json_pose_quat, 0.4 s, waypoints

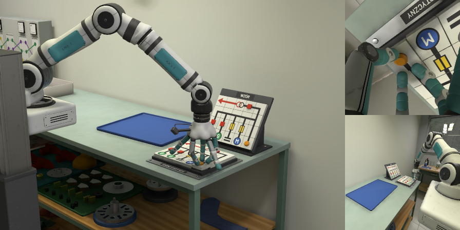R 429 -489 911, 0 0 -100, 100 1 0, 28, tips 0 -22 147, 113 -37 129, 13 18 147, -13 18 147, -110 -36 132. Base. Camera -882 -1652 1574, 68 68 -27, 70 -71 -1
{"arm": {"position": [0.429, -0.489, 0.911], "rotation": [0.002, 0.704, 0.710, 0.000], "gripper": 0.028, "thumb": [0.000, -0.022, 0.147], "index": [0.113, -0.037, 0.129], "middle": [0.013, 0.018, 0.147], "ring": [-0.013, 0.018, 0.147], "little": [-0.110, -0.036, 0.132]}, "base": [0.000, 0.000, 0.000]}

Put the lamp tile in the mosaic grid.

{"arm": {"position": [0.428, -0.488, 0.892], "index": [0.112, -0.037, 0.130], "little": [-0.113, -0.037, 0.129]}}
